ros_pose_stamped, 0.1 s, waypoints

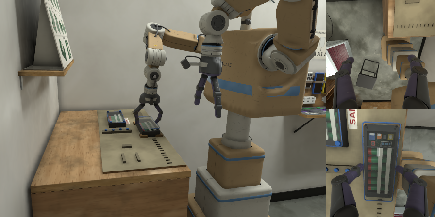R 358 -199 49, 2 -20 -98, -100 0 -2, 75, tips 0 -49 146, 0 43 144. L 279 255 232, 0 0 -100, 0 -100 0, 126, tips 0 75 146, 0 -74 147. Base. Camera 608 942 413, -26 -93 -25, -96 26 4
right_pose: {position: {x: 0.3583, y: -0.1994, z: 0.0494}, orientation: {x: 0.704, y: -0.703, z: 0.080, w: 0.065}}
right_gripper: {position: 0.0752}
right_thumb: {thumb_x: 0.0000, thumb_y: -0.0488, thumb_z: 0.1459}
right_index: {index_x: 0.0000, index_y: 0.0429, index_z: 0.1444}
left_pose: {position: {x: 0.2794, y: 0.2549, z: 0.2324}, orientation: {x: -1.000, y: 0.000, z: 0.001, w: 0.000}}
left_gripper: {position: 0.1261}
left_thumb: {thumb_x: 0.0000, thumb_y: 0.0746, thumb_z: 0.1460}
left_index: {index_x: 0.0000, index_y: -0.0741, index_z: 0.1465}
base: {forward: 0.0000, left: 0.0000, turn_left: 0.000}

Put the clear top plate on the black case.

right_pose: {position: {x: 0.3572, y: -0.1993, z: 0.0410}, orientation: {x: 0.704, y: -0.703, z: 0.080, w: 0.065}}
right_gripper: {position: 0.0603}
right_thumb: {thumb_x: 0.0000, thumb_y: -0.0402, thumb_z: 0.1459}
right_index: {index_x: 0.0000, index_y: 0.0319, index_z: 0.1434}
left_pose: {position: {x: 0.2797, y: 0.2541, z: 0.2328}, orientation: {x: -1.000, y: 0.000, z: 0.001, w: 0.001}}
base: {forward: 0.0000, left: -0.0006, turn_left: 0.000}
